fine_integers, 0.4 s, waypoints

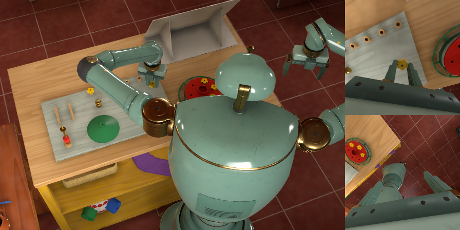R 340 -233 1170, 0 -1 -100, 0 -100 1, 110. L 441 321 877, 1 1 -100, -13 -99 -1, 28. Camera -683 128 2393, 54 5 -84, 12 -99 2
33986,-23297,117041,31353,-18,20,11000,44136,32122,87704,-31210,2074,-188,2767

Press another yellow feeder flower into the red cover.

33989,-23302,117008,31360,-40,18,11000,42077,15414,87684,-31372,2188,-13,0
